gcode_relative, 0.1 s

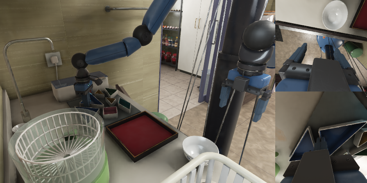R 572 -353 41, 0 0 -100, -70 -71 0, 3. L 275 230 186, 0 0 -100, 0 -100 0, 94. Base. Camera 800 427 473, -52 -74 -43, -82 58 -1

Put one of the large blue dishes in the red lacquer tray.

T1 G91 G1 X0.0 Y0.3 Z13.7 A0.0 B0.0 C0.0 S0.0
